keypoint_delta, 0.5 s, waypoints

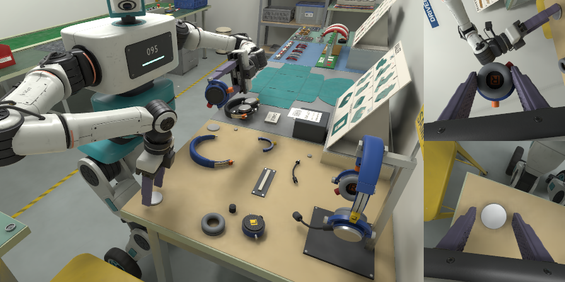R -174 563 576, -20 98 6, 27 0 96, 65. L 7 327 739, -56 7 -83, 19 98 -5, 61. Base. Camera 592, -1 56 83, 100 1 0

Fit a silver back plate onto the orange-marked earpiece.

R497514501510499538489500460 L500500500497483501503515500 B500500500
